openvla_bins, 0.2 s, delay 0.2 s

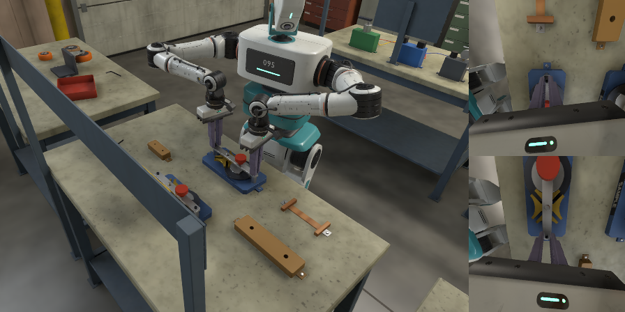R -74 -51 1356, -3 79 61, -82 33 -47, 16. L 72 50 1233, -3 79 61, -62 46 -63, 9. Base. Camera 862, 3 -79 -61

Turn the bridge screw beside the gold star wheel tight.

128 128 128 128 128 128 0 128 128 128 128 127 128 0 128 128 128
